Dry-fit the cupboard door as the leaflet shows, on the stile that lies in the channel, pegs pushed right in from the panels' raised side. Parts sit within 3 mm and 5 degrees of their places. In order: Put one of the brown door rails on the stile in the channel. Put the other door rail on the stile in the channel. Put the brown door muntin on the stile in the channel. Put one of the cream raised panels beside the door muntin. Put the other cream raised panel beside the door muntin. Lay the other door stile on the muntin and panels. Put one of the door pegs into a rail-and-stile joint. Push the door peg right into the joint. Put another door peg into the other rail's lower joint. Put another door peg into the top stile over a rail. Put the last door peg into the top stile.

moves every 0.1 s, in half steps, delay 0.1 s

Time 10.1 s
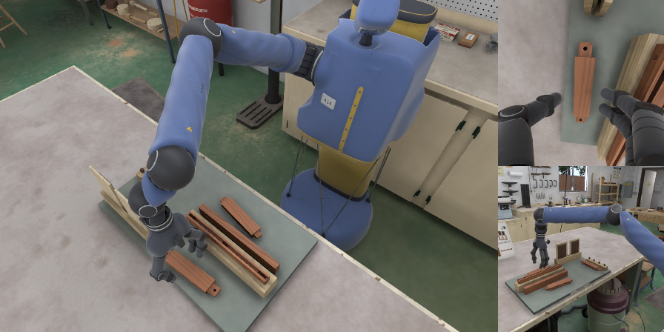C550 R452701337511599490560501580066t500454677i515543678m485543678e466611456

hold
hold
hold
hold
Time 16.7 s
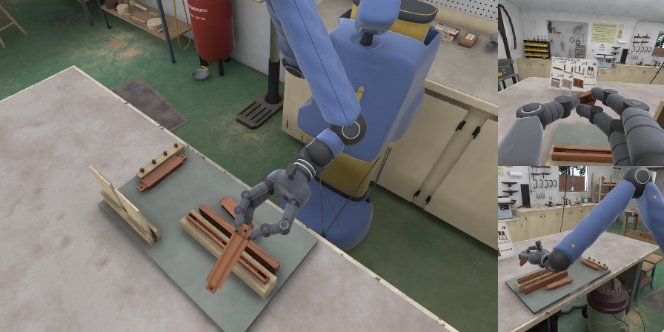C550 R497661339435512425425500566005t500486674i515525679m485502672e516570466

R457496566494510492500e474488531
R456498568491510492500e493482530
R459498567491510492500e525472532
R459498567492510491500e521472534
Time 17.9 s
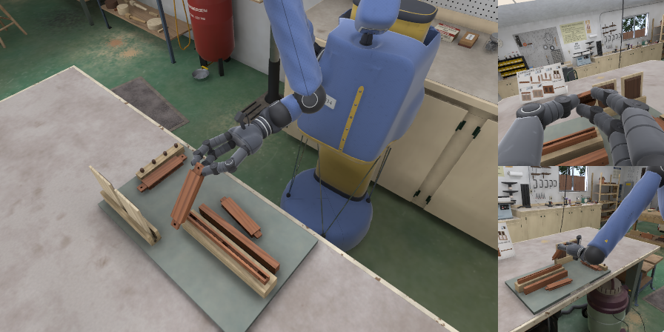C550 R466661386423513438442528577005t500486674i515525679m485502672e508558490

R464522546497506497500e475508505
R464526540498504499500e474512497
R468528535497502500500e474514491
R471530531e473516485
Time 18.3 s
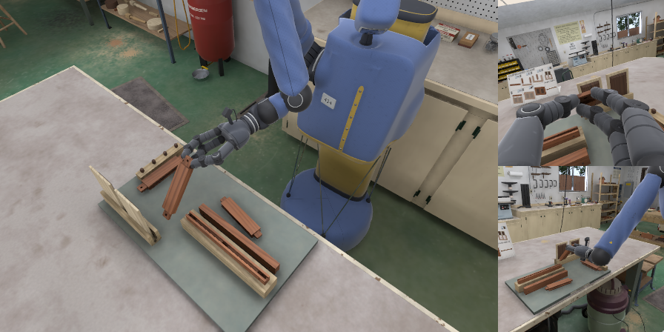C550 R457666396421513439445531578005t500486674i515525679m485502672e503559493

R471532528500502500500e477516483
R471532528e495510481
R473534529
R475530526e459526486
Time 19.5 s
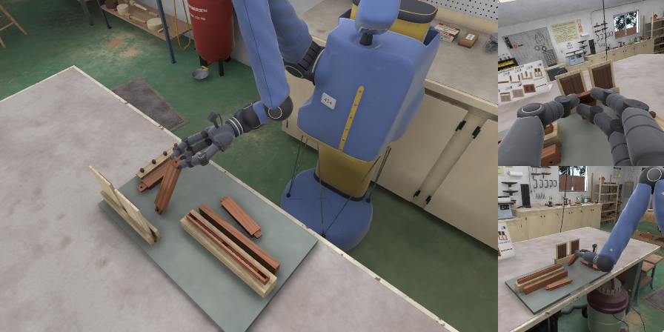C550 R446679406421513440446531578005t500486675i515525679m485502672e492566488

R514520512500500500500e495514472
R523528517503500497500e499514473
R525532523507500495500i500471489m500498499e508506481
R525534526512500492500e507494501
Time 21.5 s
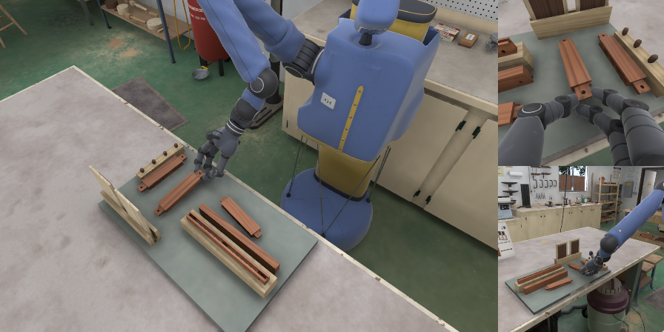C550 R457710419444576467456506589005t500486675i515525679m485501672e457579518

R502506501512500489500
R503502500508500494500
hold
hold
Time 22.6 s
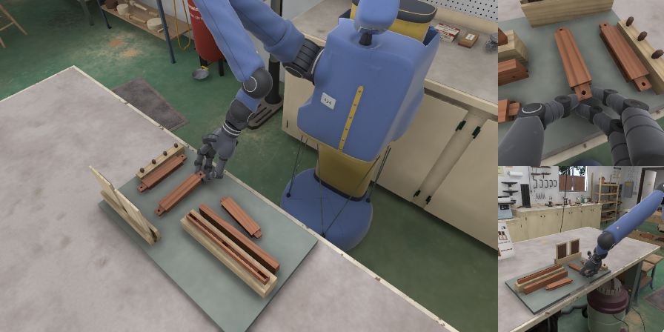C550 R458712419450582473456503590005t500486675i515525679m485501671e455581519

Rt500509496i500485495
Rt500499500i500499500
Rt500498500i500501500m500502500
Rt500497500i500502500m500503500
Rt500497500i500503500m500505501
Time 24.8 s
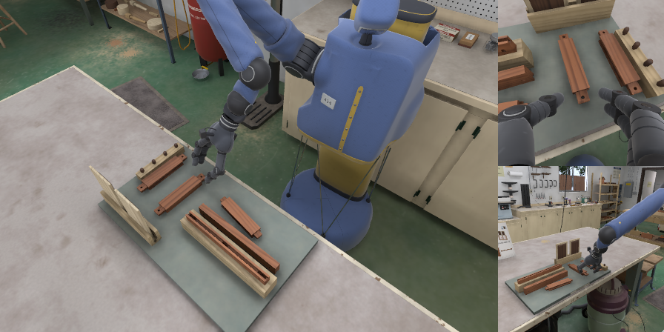C550 R457704419454585475454501589069t500457677i515541678m485556679e454580526

R433480443538472451500e453556469
R436482443534470450500
R442484448529470454500
R454502456522476461500
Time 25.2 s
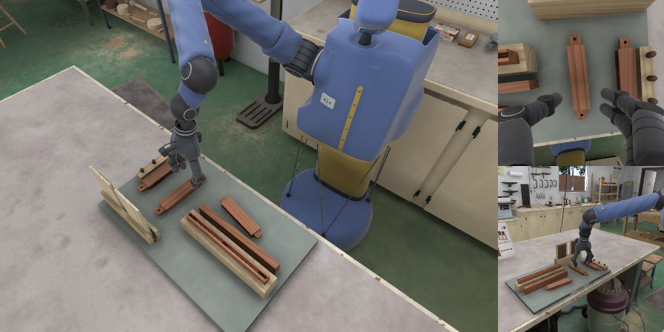C550 R443699408490599495436497576066t500455677i515543678m485545678e446590520

R474530475513486475500
R494544492505492488500
R502526501
hold
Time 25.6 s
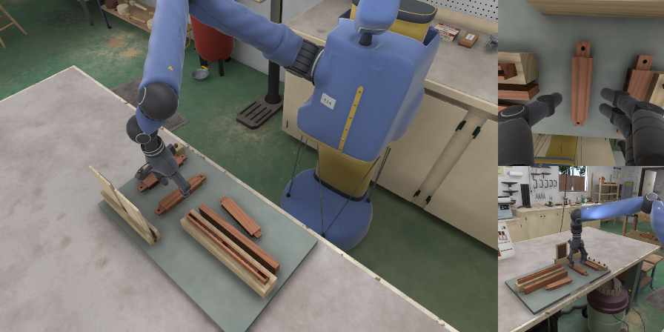C550 R437704402512599507426504568066t500455677i515543678m485544678e445596506

hold
hold
hold
hold
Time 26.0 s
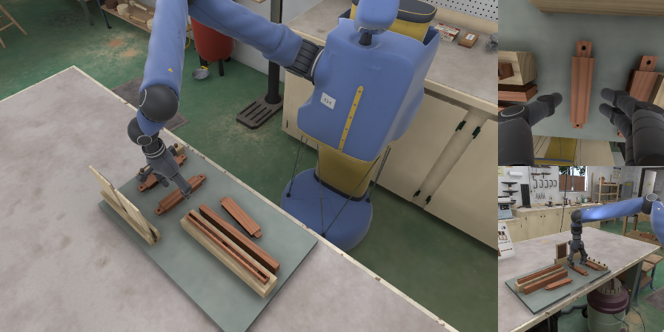C550 R437705402511599506426504567066t500455677i515543678m485544678e444596505

R503498500
hold
hold
R504508501502500501500t500503500i500498500m500497500
R506522502502502501500t500505500i500495500m500495500
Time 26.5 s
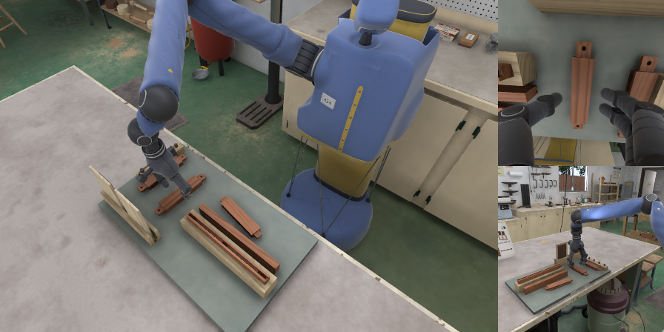C550 R437705402511599506426504567066t500455677i515543678m485544678e444597505

R507528501t500505500m500495500
R506524502t500505500i500495500m500494500
R506512502500500503500t500505500i500495500m500494500
Rt500505500i500495500m500494500
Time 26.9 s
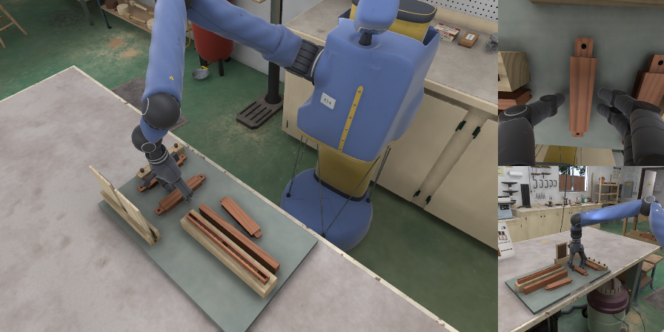C550 R437711402511599507427503568055t500461677i515538678m485538679e443599505

Rt500505500i500495500m500494500
Rt500505500i500495500m500494500
Rt500505500i500495500m500494500
Rt500505500i500495500m500494500
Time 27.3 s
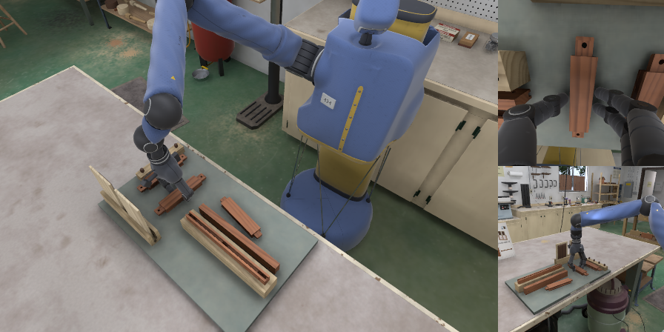C550 R438711402510599507427502568042t500467677i515533678m485531679e443599505

Rt500505500i500495500m500494500
Rt500501500i500495500m500499499
Rt500502499i500499500m500497499
Rt500511496i500493498m500491497
Rt500521493i500487496m500484495
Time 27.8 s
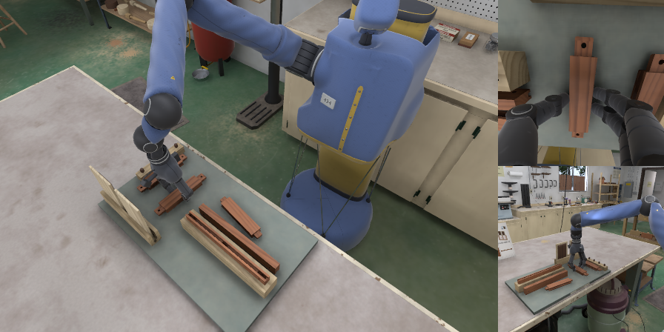C550 R438711402510599507427502568037t500469677i515529678m485529678e443599505

Rt500527490i500481494m500479493
Ri500481494m500479493
Rm500478493
hold
R502496501t500524491
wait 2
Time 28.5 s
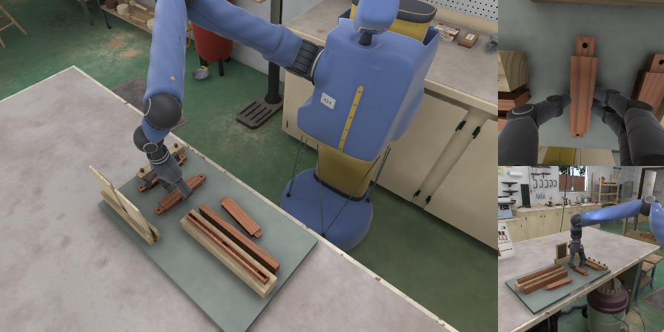C550 R437711402510599507427502568034t500472676i515528678m485528678e443599505

hold
R504466501e513484498
R507434498e526468501
R524416481493500505500e527464505
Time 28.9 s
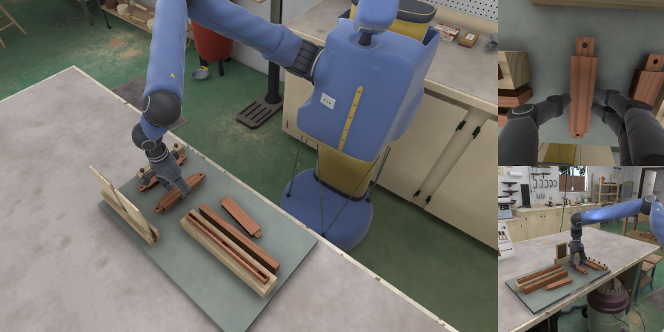C550 R437707402510599507427503568034t500472676i515528678m485528678e444598505

R543418461487500512500
R565432442478500520500
R579450428470500527500
R583460423463498532500
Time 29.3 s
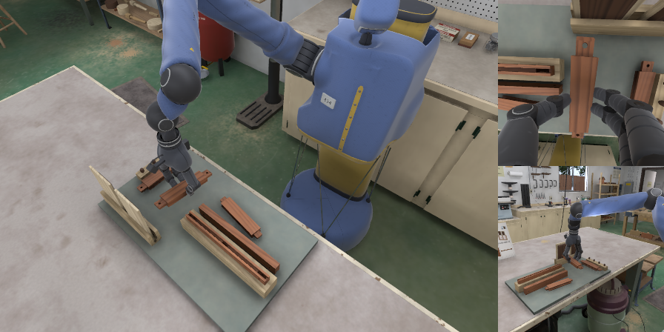C550 R448691391498600494426503568034t500472676i515528678m485528678e450589507

R585460420458498538500e526474501
R587460422454500539500e537468490
R586462423452500541500e546468476
R583466423451500543500e556468458
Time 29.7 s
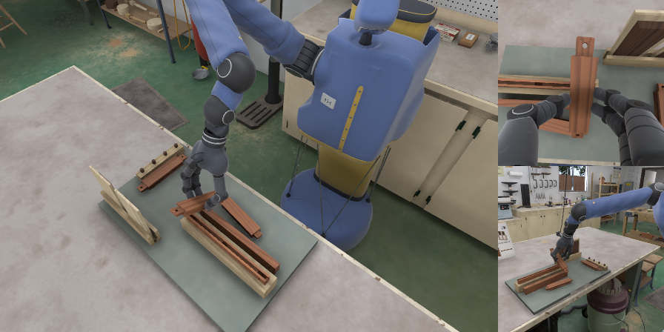C550 R465683373471589465425502567034t500472676i515528678m485528678e457583506

R582468425451500543500e570468439
R578470429454500542500e574478421
R576472431457500539500e579492407
R574472431460500535500e591494401
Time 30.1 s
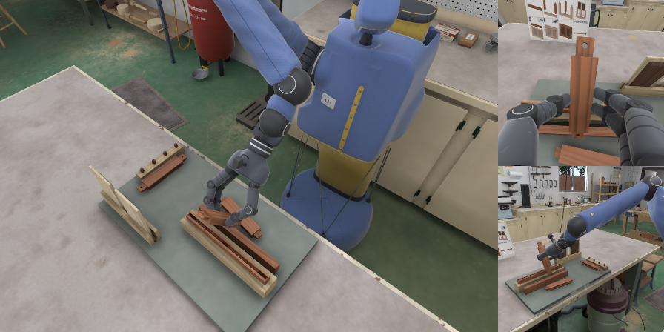C550 R481675356447559439425501566034t500472676i515528678m485528678e473575493

R571472431464500533500e608494397
R569472433467500533500e615500398
R572474430470500530500e624510396
R567480433472500526500i500480493m500479493
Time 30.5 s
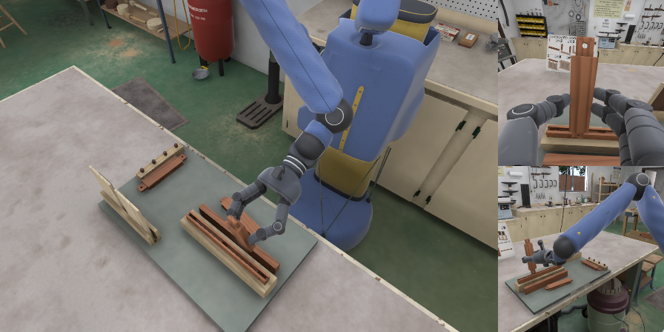C550 R495669341437529428425500566034t500472676i515528678m485528678e496574472

R551502452480500520500
R529526472488500511500
R513522488
R505506497497500503500
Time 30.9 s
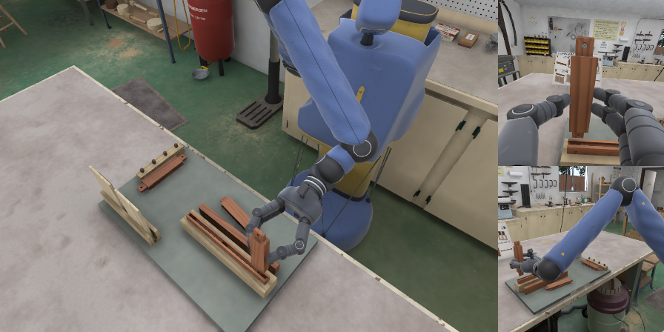C550 R504670331435513425425500566034t500472676i515528678m485528678e515578455

hold
hold
R502498501
hold
R499500502
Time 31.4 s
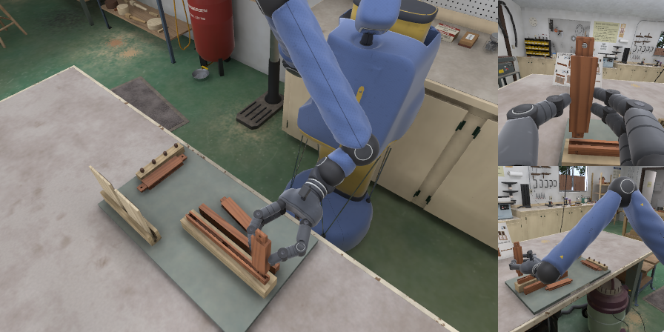C550 R505670331435512425425499566034t500472676i515528678m485528678e517579453

hold
hold
hold
R506510502
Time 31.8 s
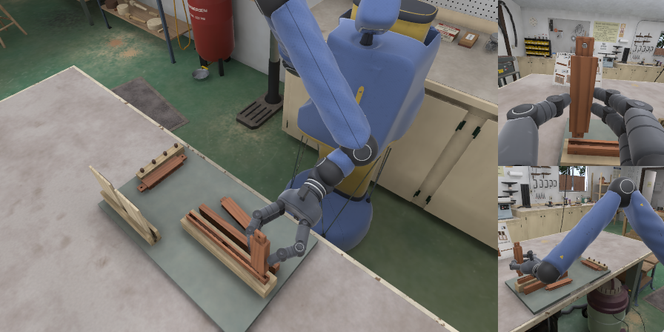C550 R504671331435512425425499566034t500472676i515528678m485528678e516579453

R506520502
R504522501
R503518503
R503518503
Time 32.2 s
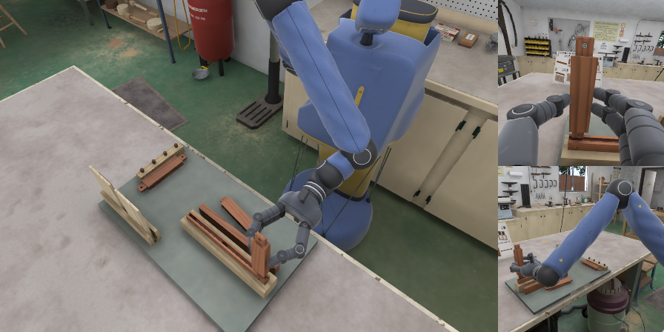C550 R504675331435512425425499566034t500472676i515528678m485528678e517581451

R504526501501500498500
R503536500
R501534498e507518480
R501524498e507514485
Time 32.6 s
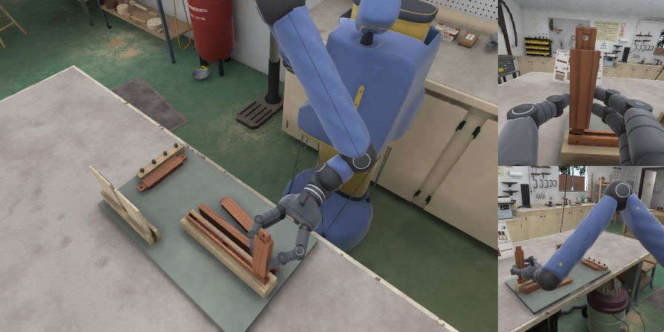C550 R505677332435512425425500566033t500472676i515527677m485528678e517584448

hold
R503508500
hold
R503504500
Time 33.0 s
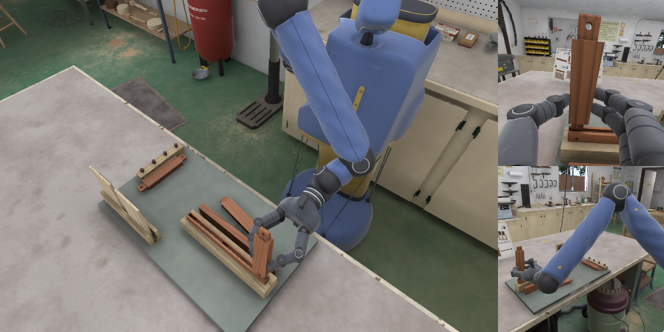C550 R504680332435512425425500566033t500472676i515527677m485527678e519584447

R503492500
R503478500
R503464503
R503458503
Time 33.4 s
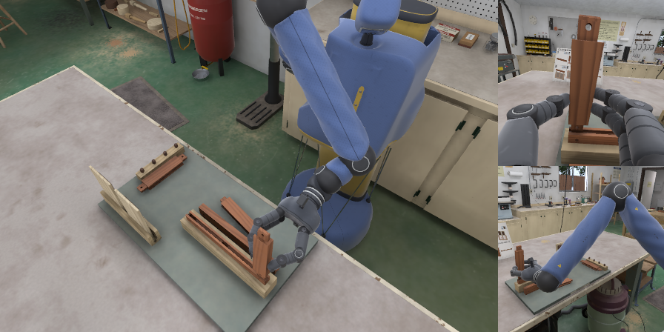C550 R504679331435512425425500566033t500472676i515527677m485527678e518583448

R503462503
R504468501
R503480500
hold
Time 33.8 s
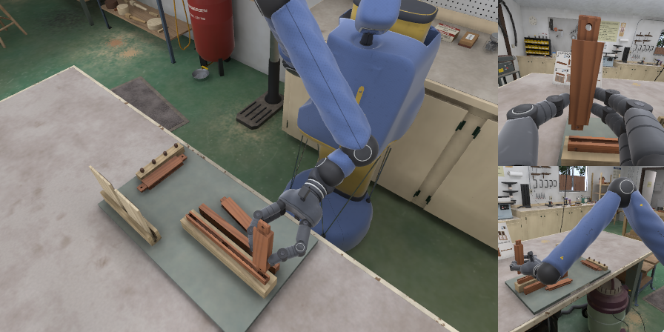C550 R505672331435513425425500566033t500471676i515527677m485527678e516580453

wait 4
R503498503
hold
R504496501
hold
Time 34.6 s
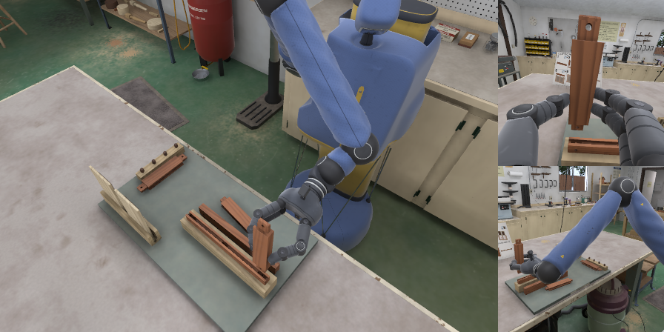C550 R505671331435513425425500566033t500471676i515527677m485527678e516579454

hold
R501512498504502498500
R501526496510504495500
R501532496511504496500
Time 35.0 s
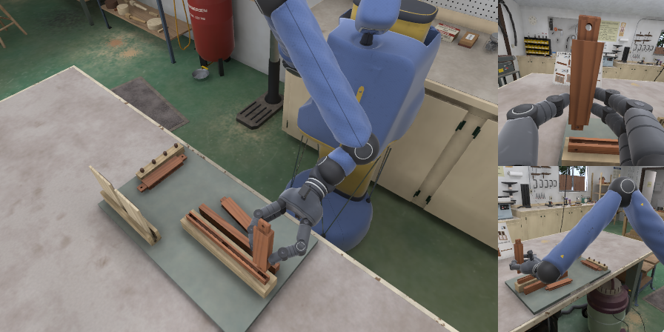C550 R505672331434514426425499566033t500471676i515527677m485527678e516580453

R503526497508504496500e496512489
R503514500505502497500e497508495
hold
R502496501
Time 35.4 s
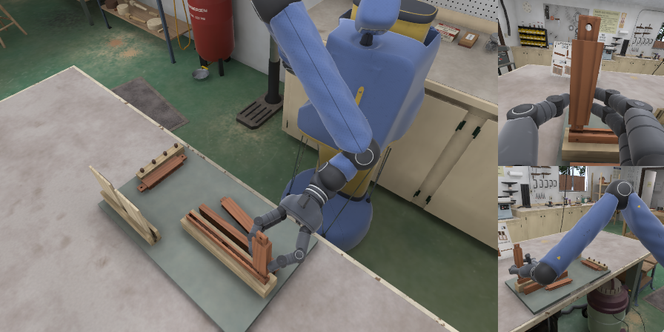C550 R505678330433521429427497568033t500471676i515527677m485527678e515582451

hold
hold
hold
R502502501503500500500
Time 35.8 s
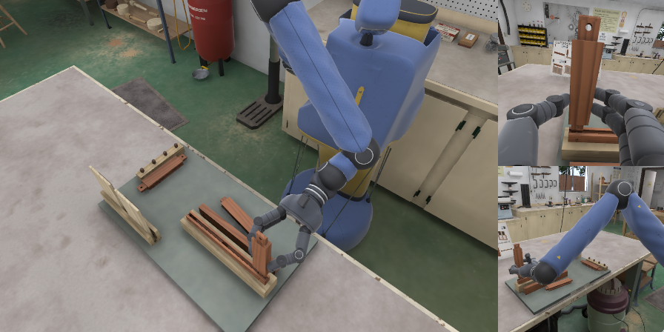C550 R504678330433521429427497568033t500471676i515527677m485527678e515582451

R500506500
R501510498
R503514500
R502518501
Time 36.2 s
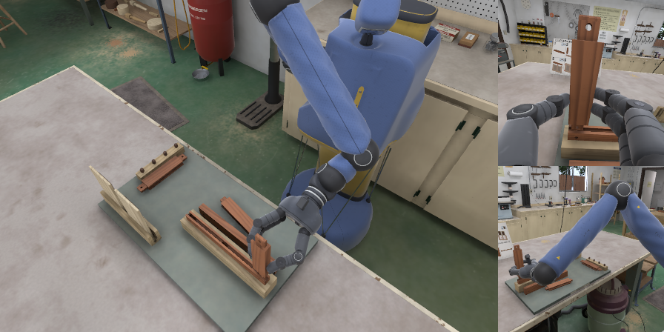C550 R504679330433522429427497568033t500471676i515527677m485527678e514583451

R503520503
R503522503
R502522501502500501500
R503514500
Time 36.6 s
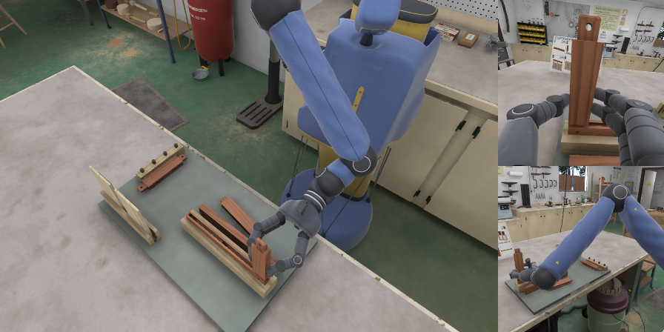C550 R504685330433522429427496568033t500471676i515527677m485527678e515585448

hold
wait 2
R502498501t500519494i500486496m500485496
Rt500506498i500495499m500495499
Rt500499500i500501500m500501500
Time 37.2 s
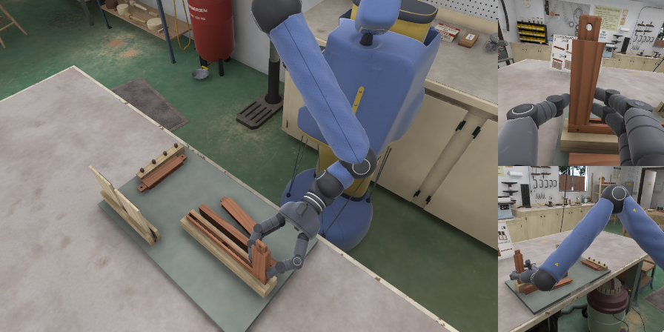C550 R504686330433522429427496568033t500471676i515527677m485527678e515586447

Rt500498500i500502500m500502500
R503496500t500497500i500503500m500503500
Rt500496500i500504500m500504500
Rt500493500i500507500m500507500
